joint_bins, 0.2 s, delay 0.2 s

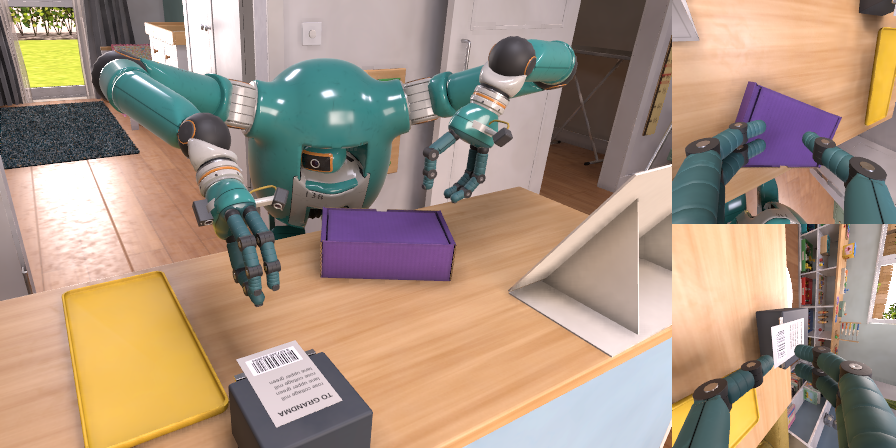R joints 136 73 -105 84 -97 30 -146, 775 -230 933, 77 24 -59, 56 18 81, 22, tips 0 -20 145, 12 19 146, -12 19 146. L joints 139 73 -87 95 -56 73 -32, 549 104 961, 6 -43 -90, 11 -89 44, 39, tips 0 29 145, 12 -27 146, -12 -28 146. Torso joints 308. Base. Camera 1309 -261 1269, -88 21 -42, 21 98 3

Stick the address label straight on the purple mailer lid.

111 125 129 128 79 103 169 45 128 128 128 128 128 128 128 128 128 128 128 128 128 128 128 128 80 128 128 128 128 128 128 128 128 128 128 128 128 128
